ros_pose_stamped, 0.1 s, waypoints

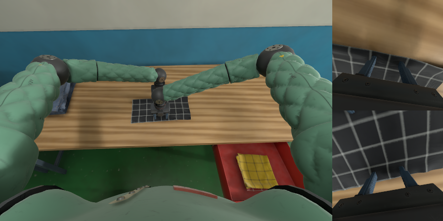R 629 34 814, 0 0 -100, 5 -100 0, 63. L 776 40 814, -5 0 -100, 6 -100 0, 62. Base. Head 0 54. Camera 139 0 1584, 58 0 -82, 0 -100 0
right_pose: {position: {x: 0.6289, y: 0.0341, z: 0.8139}, orientation: {x: 1.000, y: 0.026, z: 0.002, w: 0.000}}
right_gripper: {position: 0.0625}
left_pose: {position: {x: 0.7763, y: 0.0404, z: 0.8139}, orientation: {x: 0.999, y: 0.028, z: -0.026, w: 0.001}}
left_gripper: {position: 0.0624}
base: {forward: 0.0000, left: 0.0000, turn_left: 0.000}
head: {pan: -0.001, tilt: 0.948}

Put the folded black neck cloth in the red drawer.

right_pose: {position: {x: 0.6287, y: 0.0337, z: 0.8107}, orientation: {x: 1.000, y: 0.026, z: -0.002, w: -0.001}}
right_gripper: {position: 0.0505}
left_pose: {position: {x: 0.7760, y: 0.0407, z: 0.8117}, orientation: {x: 0.999, y: 0.025, z: -0.025, w: 0.001}}
head: {pan: -0.001, tilt: 0.947}
